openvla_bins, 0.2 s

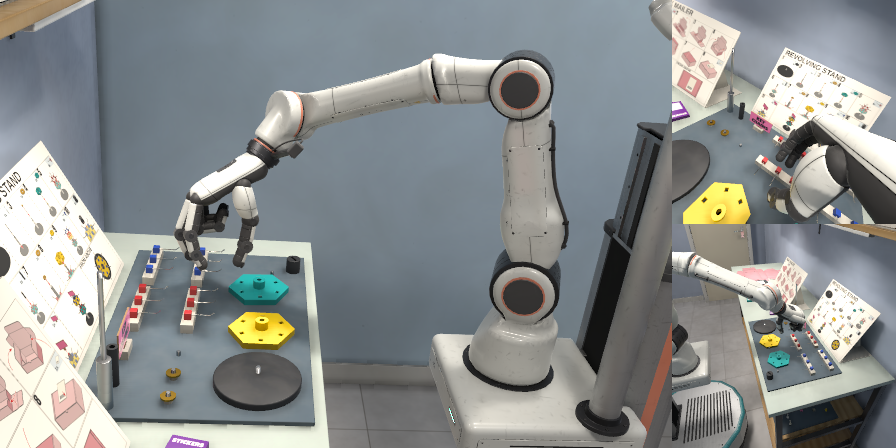R -211 61 1306, -2 99 17, -97 2 -26, 45, tips 21 33 177, 33 100 178, 9 100 178, -14 57 94, -30 55 85. Base. Camera 721, 9 -91 -40

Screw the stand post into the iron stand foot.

118 135 110 126 126 127 85 128 128 128 128 128 128 128 128 128 128 128 128 128 128 128 128 128 128
